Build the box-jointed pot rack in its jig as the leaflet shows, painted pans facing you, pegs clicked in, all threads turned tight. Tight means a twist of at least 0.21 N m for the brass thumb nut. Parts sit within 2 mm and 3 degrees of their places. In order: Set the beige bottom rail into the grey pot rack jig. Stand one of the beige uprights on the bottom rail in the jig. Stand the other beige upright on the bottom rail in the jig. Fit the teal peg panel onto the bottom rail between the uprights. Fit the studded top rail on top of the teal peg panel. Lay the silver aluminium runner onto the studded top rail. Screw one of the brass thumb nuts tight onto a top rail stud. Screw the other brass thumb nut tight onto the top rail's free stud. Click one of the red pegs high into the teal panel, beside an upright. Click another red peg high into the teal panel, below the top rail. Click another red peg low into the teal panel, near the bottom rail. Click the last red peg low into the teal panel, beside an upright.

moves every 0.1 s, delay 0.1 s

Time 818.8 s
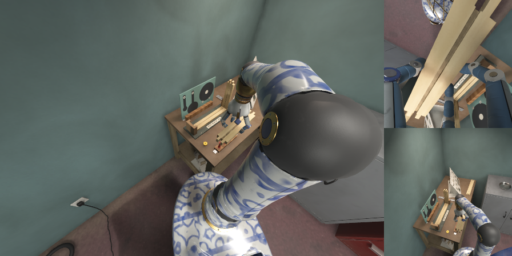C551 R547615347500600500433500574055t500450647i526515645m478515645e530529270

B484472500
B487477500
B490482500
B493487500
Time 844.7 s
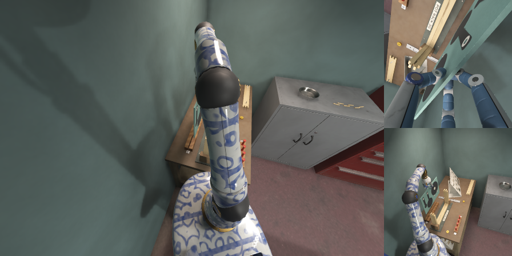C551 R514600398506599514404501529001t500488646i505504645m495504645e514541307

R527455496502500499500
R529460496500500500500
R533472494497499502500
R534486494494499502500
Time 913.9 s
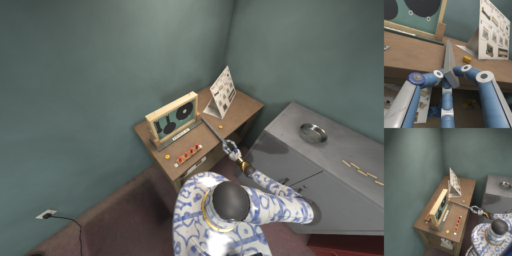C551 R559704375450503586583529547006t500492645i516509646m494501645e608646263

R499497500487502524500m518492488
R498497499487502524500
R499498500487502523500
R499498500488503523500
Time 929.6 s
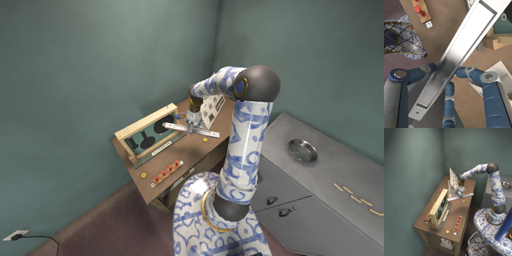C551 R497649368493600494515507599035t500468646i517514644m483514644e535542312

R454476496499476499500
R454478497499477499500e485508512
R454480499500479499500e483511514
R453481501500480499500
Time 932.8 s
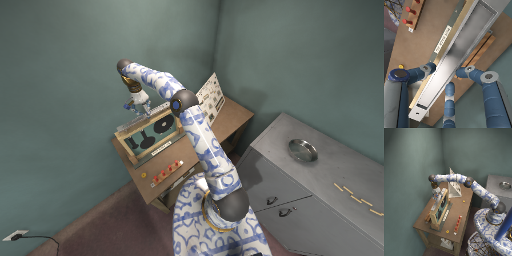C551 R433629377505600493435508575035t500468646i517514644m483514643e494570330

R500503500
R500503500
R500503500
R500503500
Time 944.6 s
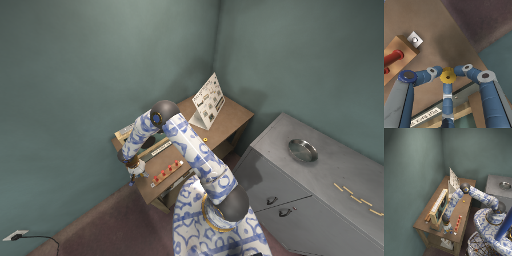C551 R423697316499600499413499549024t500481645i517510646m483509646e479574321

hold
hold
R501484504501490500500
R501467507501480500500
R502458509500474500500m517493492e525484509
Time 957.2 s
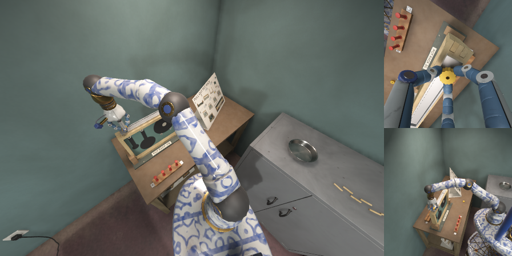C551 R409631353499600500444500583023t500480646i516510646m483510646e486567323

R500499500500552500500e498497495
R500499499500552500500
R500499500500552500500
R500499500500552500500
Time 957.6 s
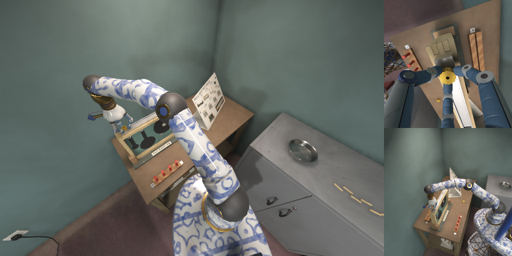C551 R410631353500600500510500599023t500480646i516510646m483510646e485566320

R500499500500552501500i485491492m514490491
R501499499500552500500e499496495
R501499499500552500500
R500499500500552500500
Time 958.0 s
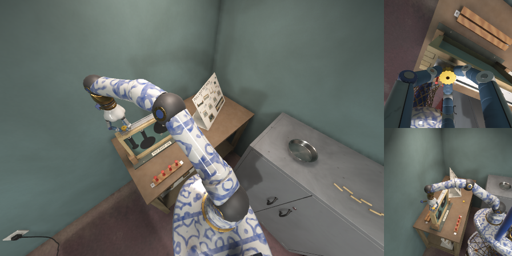C551 R410631353500600500579501562023t500480646i517510646m483510646e483564317

R500499499500552500500
R500499499500548500500
R500499500500530500500
hold
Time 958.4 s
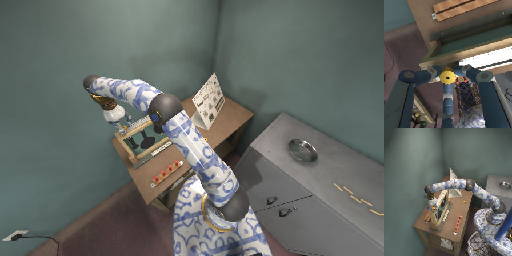C551 R410631353499600500599501484023t500480646i517509646m483510646e482562314

Rt500511496i487493494m511491494
R500498499500500500500t500509496i490495495m509492495
hold
Rt500507497i492496496m507494496
R501499500500502500500t500502499i497498499m502498499
R501498500500503500500t500499500i500499500m499500500
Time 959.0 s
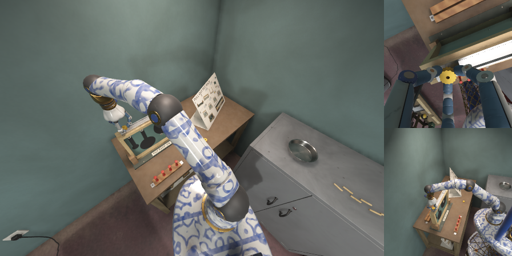C551 R410631353499600500598501480024t500480646i517510646m483510646e481562313

Rt500499500i501501500m499500500
R500499499500497500500t500499500i501501500m499501500
R500499499500478500500t500498500i501501500m498501500
R500499500500458500500t500496500i503502500m497502500e504504508
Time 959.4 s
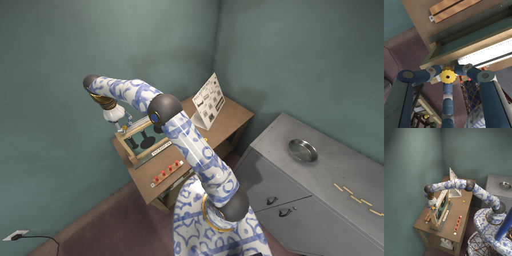C551 R410631353499600500598501478027t500478647i519510647m481510646e481562313

R500500501500449500500i503502499
R500500501500448500500t500499500i502501499
R500500500500448500500t500499500i502501500m499501500
R501500500500448500500m499501500
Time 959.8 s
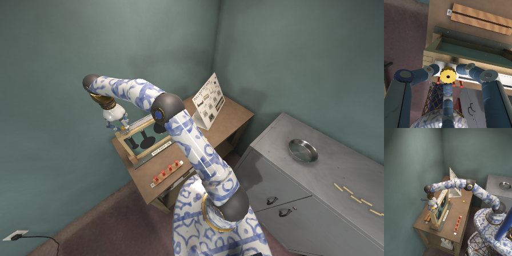C551 R409630353499600500587501549034t500474647i522513646m479512646e483563316

R501500500500448500500e505504508
R500500500500448500500
R500500500500448500500
R500500500500448500500m499500500
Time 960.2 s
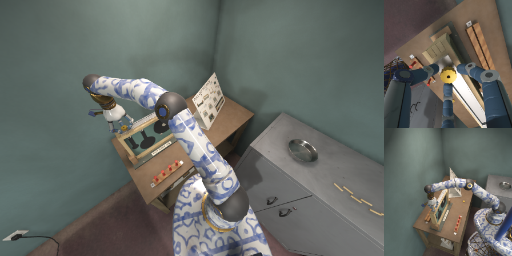C551 R410630353499600500526500597036t500473647i523513647m478513646e485565319

R500499500500448500500
R500499500500448500500e503506508
R500500500500448500500
R501500500500448500500
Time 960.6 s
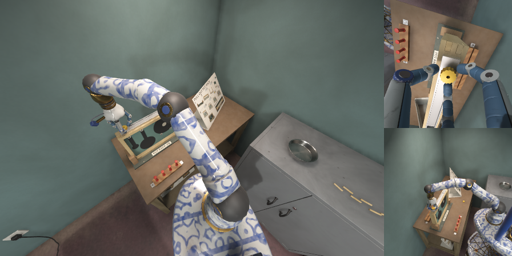C551 R409630353499600500448500586037t500473647i523513647m477513646e486567322

R500500499500447500500
R500500500500447500500
R500500500500448500500e502507507
R500499500501448500500
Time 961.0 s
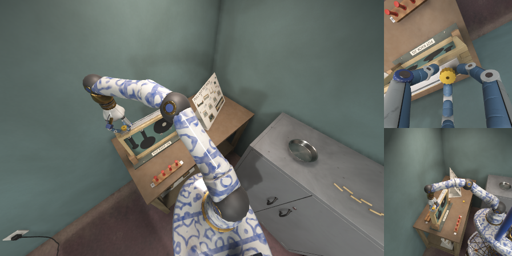C551 R410630353499600499402499522037t500473647i523513647m477513646e487569325

R500500500501448500500
R501500500500448499500
R501500500500448499500
R500500500500448500500e502508506
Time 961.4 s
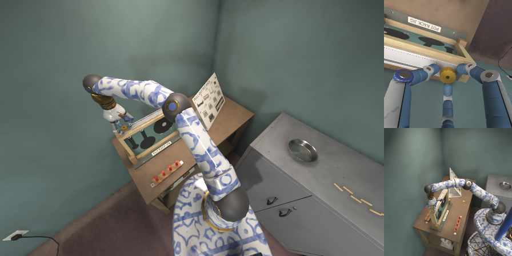C551 R410630353499600500416499445037t500473647i523513647m477513646e487571327

R500499499500448500500
R500499500500448500500
R500500500500448500500
R500500500500448500500
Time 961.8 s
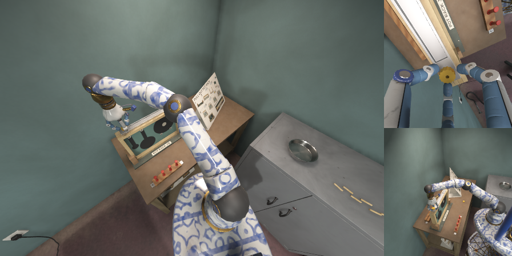C551 R410630353499600500472499404037t500473647i523513647m477513646e488574329

R500500500500448500500e501507505
R500500500501448500500t500503500i497499500m502499500
R500500500501447500500t500505500i496498500m504498500
R501500499500451500500t500505500i496497500
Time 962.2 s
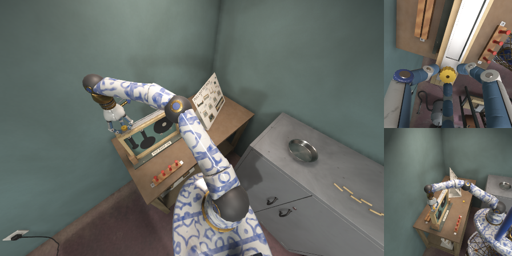C551 R410630353499600499549500413037t500474647i523513647m477513646e488577331

R500500500500470500500t500505500i496497500m504498500e501506503
R500500500500494500500t500500499i495497500m504498500
R500500500500521500500t500499500i499500500m501499500
R500500500500542500500t500506498i494497497m505497498
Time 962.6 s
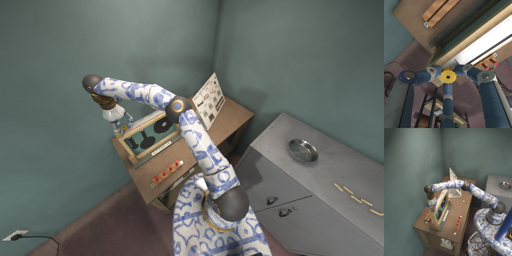C551 R410630353499600500587500451027t500479647i519510647m481511647e488578332

R500500500500551500500t500512496i488494494m510494495
R500500499500552500500t500514494i483491490m516491491e501495497
R500499499500552500500
R500499500500552501500
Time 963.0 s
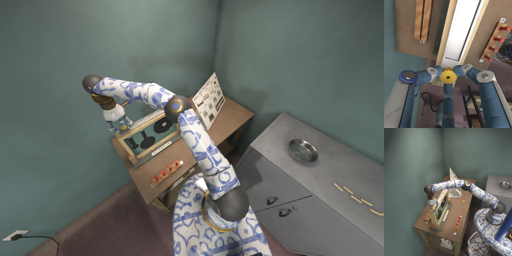C551 R410631353500600500535500406023t500481646i517510646m483510646e488576330

R500499500500552501500i484492492m514491492
R501499499499552500500e499497497
R500499499499552500500
R500499500500552500500
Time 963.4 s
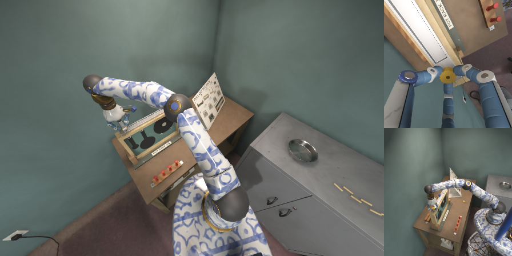C551 R410631353499600500457499410023t500481646i517509646m483510646e488573329

R500499500500552500500
R500499500500552500500e499496496
R500499500500552500500
R501499500500552500500
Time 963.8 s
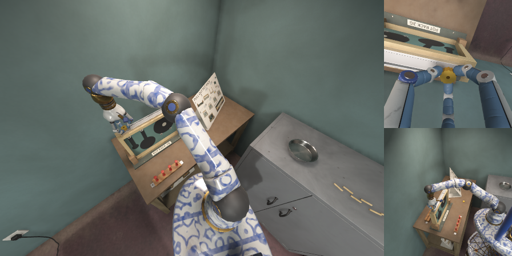C551 R410631353499600500409500459023t500481646i517510646m483510646e487571326

R501499499500552501500
R500499499500552501500
R500499500500552500500e498497496
R500499500500552500500
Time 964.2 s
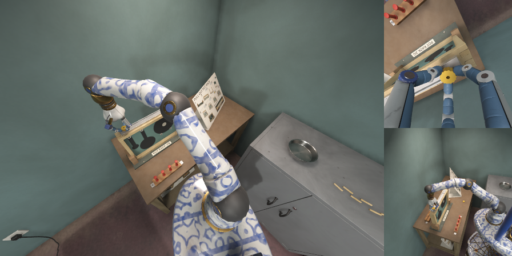C551 R410631353499600500411499546023t500481646i517510646m483510646e486568323

R501499500500552500500
R500499500500552501500
R500499500500552501500
R501499500500552500500
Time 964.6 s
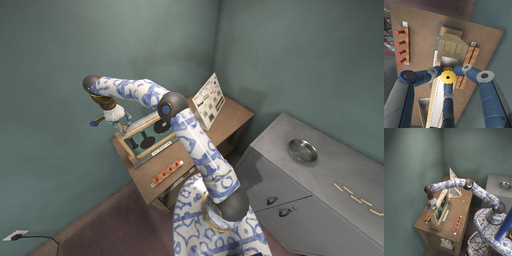C551 R410631353499600500471500596023t500481646i517510646m483510646e485566321

R500499499500552500500i483493492e498498495
R500499500500552500500
R501499500500552500500
R500499499500552500500
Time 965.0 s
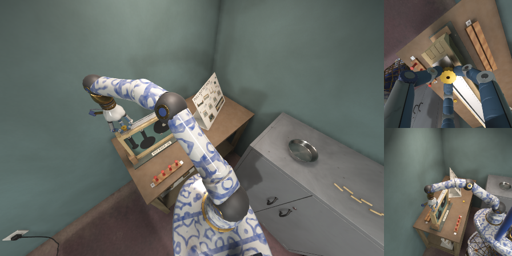C551 R410631353500600500548500588023t500481646i517510646m483510646e484565319

R500499499500552500500
R500499500500552500500
R500499500500552500500
R501499500501549500500e499497496
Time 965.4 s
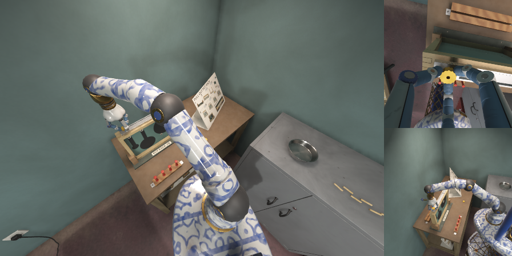C551 R409631353500600500596500527023t500481646i517510646m483510646e482563315

R501499500501530500500
R501499500500510500500
Rt500510496i486494493m512492494
Rt500508497i488495495m509494496
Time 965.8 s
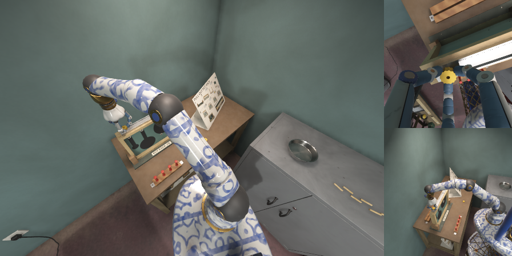C551 R410631353499600500598501480023t500481646i517510646m483510646e482562314

hold
Rm510494495
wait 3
R500498500500502500500t500504499i494497498m505497498
R500498500500503500500t500499500i499500500m501500500
Ri501500500m499500500
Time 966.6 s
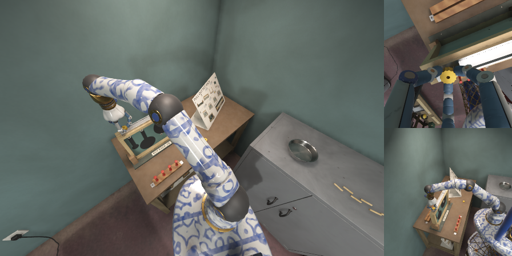C551 R410631353500600500598500480024t500481646i517511646m483511646e482562314

R501498500500497500500t500499500i501501500m498500500
R501499500500478500500t500498499i501501499m498501499
R500499500500458500500t500497499i502502499m498501499
R500500499500450500500t500496500i503502500m497502500
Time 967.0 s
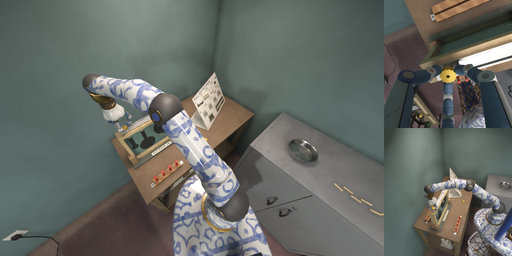C551 R410630353500600500600500492028t500478646i519511647m481511646e482562315

R500500499500448500500
R500500500500448500500i502501500
R500500500500448500500
R500500500500448500500i501500500m499500500e505505509
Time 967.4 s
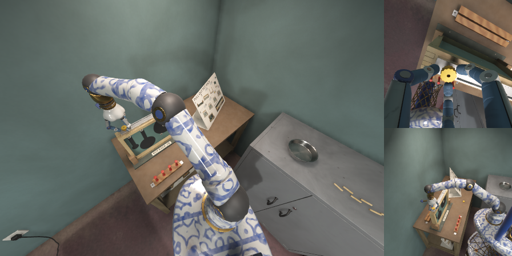C551 R410630353499600500576500565035t500474646i522513647m478513646e483563317

R501500500500448500500
R501500501500448500500t500499500
R500500500500447500500
R500499500500447500500
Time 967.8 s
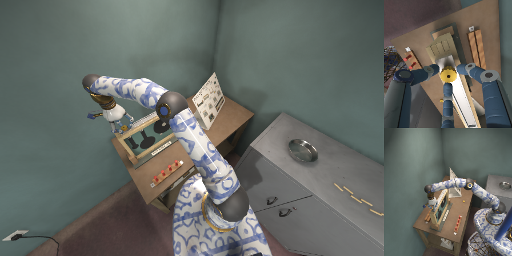C551 R410630353499600500506500600036t500474646i522513647m478513646e485565320

R500499500500448500500
R500500500500448499500e502507508
R500500500500448499500
R500500500500448500500
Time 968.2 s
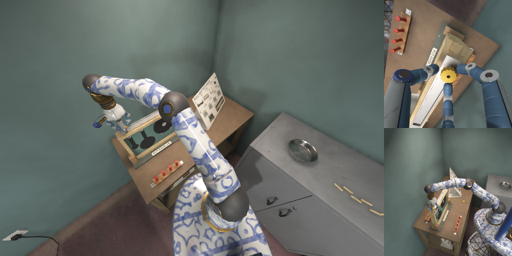C551 R410630353499600500432500573036t500473646i522513647m477513646e486567323

R501500499500448500500
R500499500500448500500
R500500500500448500500e501508507
R500500500500448500500
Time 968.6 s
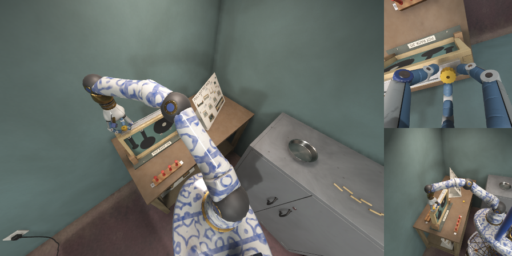C551 R410630353499600500401499512036t500473646i522513647m477513646e487569325

R500500500500448500500
R500500499501448500500
R500500500501448500500
R500499500500448500500e501508506
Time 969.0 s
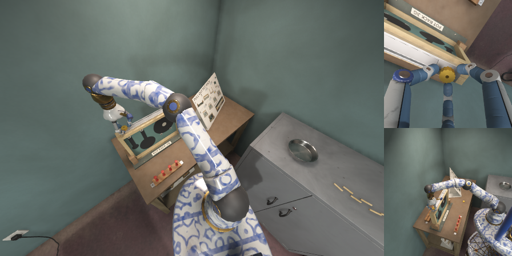C551 R410630353499600500429499430036t500473646i522513647m477513646e488572327

R501499500500448499500
R501500500500447500500
R500500500500447500500
R500500500500448500500
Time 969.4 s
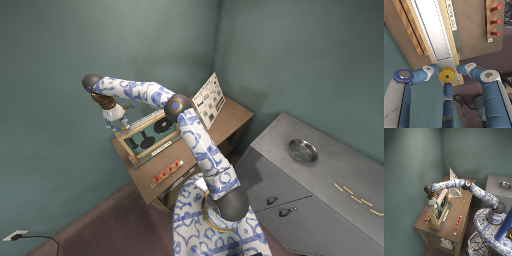C551 R410630353499600499502499400036t500473646i522513647m477513646e488574330

R499500500500448500500t500502500i498498500m502499500e501507504
R500500500501448500500t500504500i496497500m503498500
R501500500501452500500t500504500i496497500m503498500
R500499500500470500500t500504500i495498500m503498500
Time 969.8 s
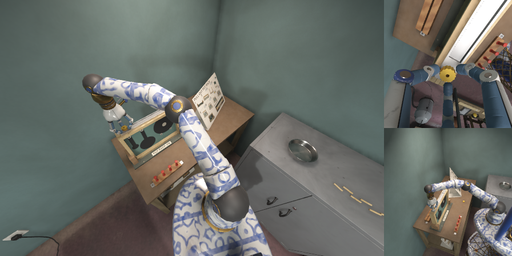C551 R410630353499600499566500425034t500474646i522512647m478513646e488577331

R500499500500493500500t500504500i495498500m504498500
R500500500500521500500t500499500i499500500e501501500
R500501499500542500500t500501500i498498499m501500500
R500501500500551500500t500506498i492495496m506496497
